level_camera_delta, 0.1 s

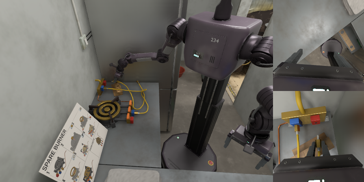R -244 839 1212, -44 89 7, 15 -1 99, 20. L 385 617 338, 0 100 0, -65 0 76, 110. Base. Camera 915, -3 62 78, 100 5 0

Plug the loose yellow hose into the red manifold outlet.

R477512504499494500480 L500500500500500500500 B500500500
